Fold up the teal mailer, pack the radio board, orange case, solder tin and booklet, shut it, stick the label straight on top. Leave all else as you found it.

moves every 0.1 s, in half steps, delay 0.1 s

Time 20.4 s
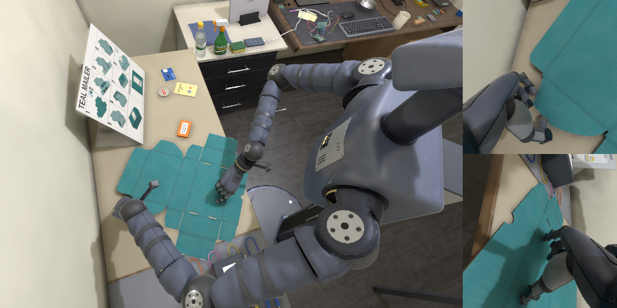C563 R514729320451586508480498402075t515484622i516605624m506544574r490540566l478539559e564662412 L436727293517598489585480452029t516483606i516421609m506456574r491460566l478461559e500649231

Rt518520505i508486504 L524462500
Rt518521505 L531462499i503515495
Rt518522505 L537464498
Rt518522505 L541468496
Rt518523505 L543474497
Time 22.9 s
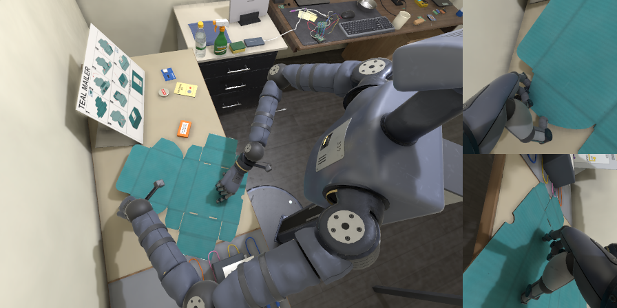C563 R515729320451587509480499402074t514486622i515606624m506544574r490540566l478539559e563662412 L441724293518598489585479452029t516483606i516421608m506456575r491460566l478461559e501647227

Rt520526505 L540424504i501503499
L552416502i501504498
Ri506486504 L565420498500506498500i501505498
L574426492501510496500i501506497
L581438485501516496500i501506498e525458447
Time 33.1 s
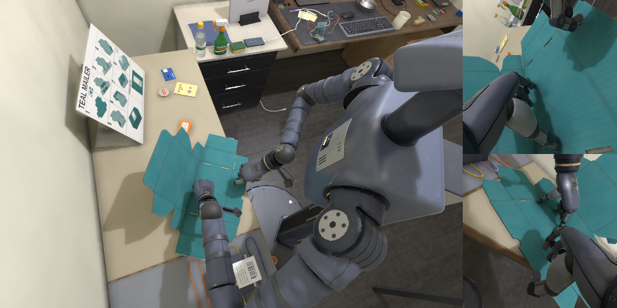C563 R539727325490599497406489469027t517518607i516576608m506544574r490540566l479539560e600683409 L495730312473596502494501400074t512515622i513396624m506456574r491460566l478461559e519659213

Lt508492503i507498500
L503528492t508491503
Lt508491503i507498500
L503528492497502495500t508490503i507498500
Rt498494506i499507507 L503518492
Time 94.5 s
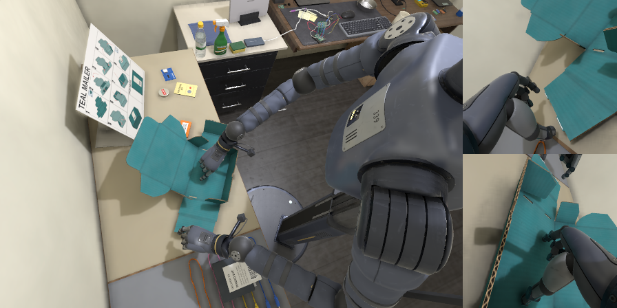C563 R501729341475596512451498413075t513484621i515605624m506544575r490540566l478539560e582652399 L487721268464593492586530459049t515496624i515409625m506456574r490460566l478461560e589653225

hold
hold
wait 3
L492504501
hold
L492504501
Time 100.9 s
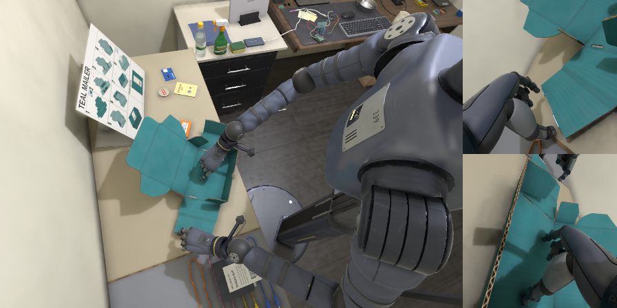C563 R501729341475596512451498413076t513484621i515605623m506544575r490540566l478539560e582652399 L487724268464593493586530460049t515496624i515409625m506456574r490460566l478461560e588654226

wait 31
Ri505486504
hold
hold
hold
hold
hold
hold
hold
hold
hold
hold
hold
hold
hold
hold
hold
hold
hold
hold
hold
hold
hold
hold
hold
Ri506486504
hold
hold
hold
hold
hold
hold
hold
hold
R511514508
R511488508
R506470503
R502462502t501500500i503493501
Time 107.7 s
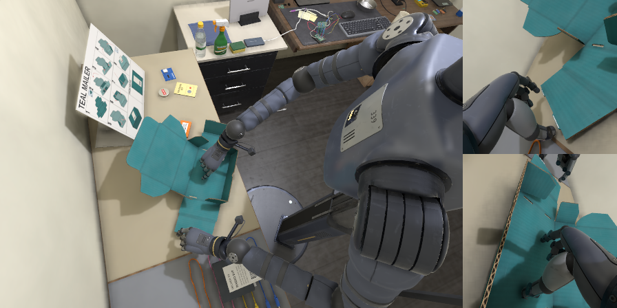C563 R502728342477596512451499413061t517495625i519598626m506544575r490540566l478539560e583651400 L486724268464593493586530460049t515496624i515409625m506456574r490460566l478461560e588654226

R502458500t498492499i496509498
R502462498t497490498i495513497
R500478500i494512496
hold
hold
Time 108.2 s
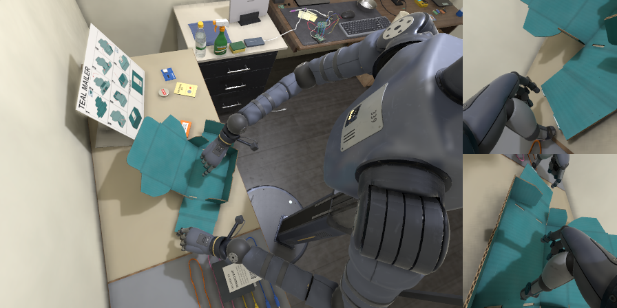C563 R502719342477597513452500412069t516489623i517603625m506544575r490540566l478539560e584650404 L487724268464593493586530460049t515496624i515409625m506456574r490460566l478461560e588654226

R500500500t499499500
hold
hold
R502500498
R505500497
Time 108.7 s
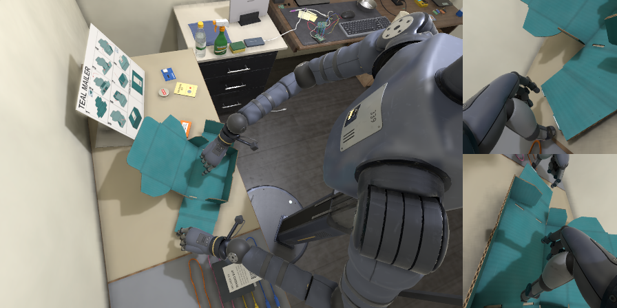C563 R502719342477597513452500413070t515488623i515601625m506544575r490540566l478539560e584650404 L486724268464593493586530460049t515496624i515409625m506456574r490460566l478461560e588654226

R504500499
hold
hold
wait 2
Rm500500501
Ri502505499m499502515r500499505l501499502
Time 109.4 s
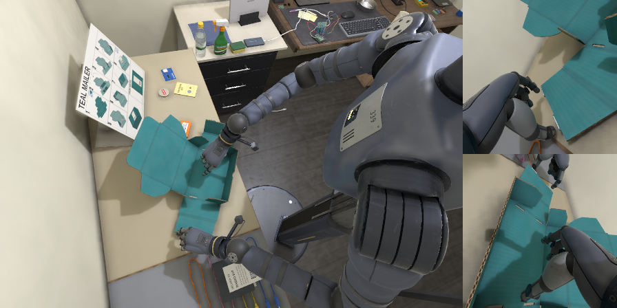C563 R503718342477597513452500413070t515488623i515601625m506544575r490540566l478539560e584650404 L486724268464593493586530460049t515496624i515409625m506456574r490460566l478461560e588654226

Ri504505499m498516536r499505531l502496516
Ri505504499m498548547r496534553l498514542
Ri504501500m499558534r495562548l493549545
Rm500540514r497559524l492563526
Rm500521501r501533504l495546504
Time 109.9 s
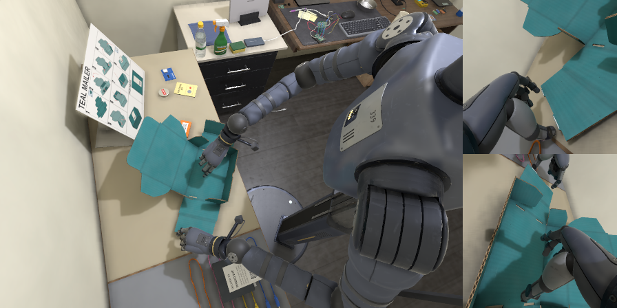C563 R503718342477597513452500413091t515488623i520605624m504583624r485568619l477551602e584650404 L486724268464593493586530460049t515496624i515409625m506456574r490460566l478461560e588654226

Rm500509500r502514498l499524493
Rl500510496
Rm500503500
R500498500t500507502i500497501m500497500r501498499l500499501
R500482500i500495501m500495499r500496500
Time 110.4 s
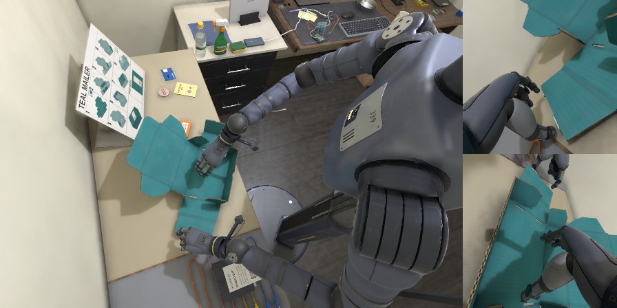C563 R503718342477597513452500413096t515488623i521606624m504606626r487606622l472604603e584650404 L486724268464593493586530460049t515496624i515409625m506456574r490460566l478461560e588654226

R500462500m500496500r500495500l500497502
R500454502t500503500i500496500m500496500r500496500l500498501
R499456504t500506501i500497501m500499500
R497460508498498498500t500501500i500498500m500498500
R494466513499494496500t500505501i500496501m500498500r500494500l500496502
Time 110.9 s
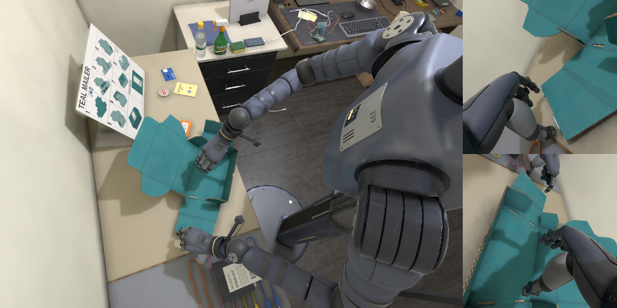C563 R503709342477597513452500412089t515496625i521599625m504600625r488600622l472599605e584648407 L486724268464593493586530460049t515496624i515409625m506456574r490460566l478461560e588654226

R493474521499492496500t500499499i500500499r500497500l500501500
R492478525499492496500t500508499i500492499m500490500r500490500l500494503
R491484529497490493500t500508499i500490499m500488500r500488500l501490503
R488490535497488491500t500510500i500488500m500488500r500488500l500489503
R486490536497488491500t500510500i500494500m500489500r500495500l500494501
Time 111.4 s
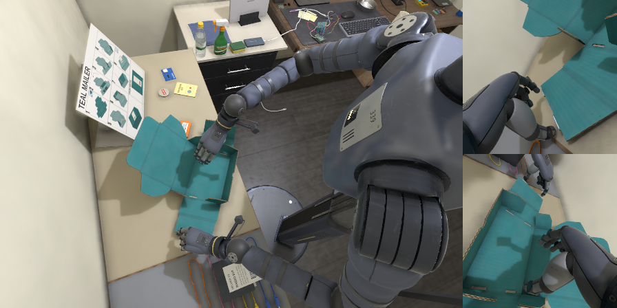C563 R501702349481598509459501409069t515505624i521588625m504589625r488587622l473589609e579641414 L486724268464593493586530460049t515496624i515409625m506456574r490460566l478461560e588654226

R486490536497488493500t500504500i500494500m500495500r500496500l499499499
R488490537497488493500t500503500i500496500m500496500l499502499
R488492537497488493500t500504500l499500498
R488492537497488493500t501518498i500491500m500494499
R488492537497488491500t500502500i500498500m500499500l500501498
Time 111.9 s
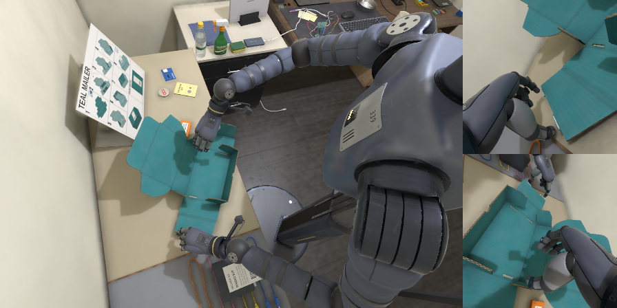C563 R498699358487599505469501405054t515512625i521581625m504581625r488582622l473583611e576636417 L486724268464593493586530460049t515496624i515409625m506456574r490460566l478461560e588654226

R487494532499488492500t500497500i500501500l500501499
R487500528499490494500t499499500i500497500m500497500r500497500l500497500
R490510523499492496500t500504500m500495500r500489500l500489500
R493520517498494498500t500504500l500494500
R494530511t500504500i500495500m500495500r500495500l500495500
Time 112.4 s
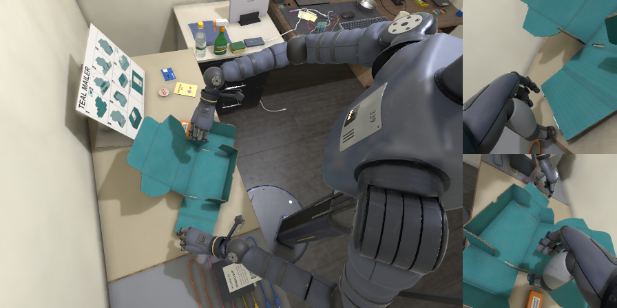C563 R494699366492600502479500402042t515519624i521575625m504576625r488578622l472579609e572634416 L486724268464593493586530460049t515496624i515409625m506456574r490460566l478461560e588654226

R497538506500498498500t500503500m500495500r500498500l500497500
R498542500t500507499i500496500m500498500
R498544500t500501500i500499500m500498500
R498544500t500506499i500496499m500498499
R498542502t501515497i500491498m500494499
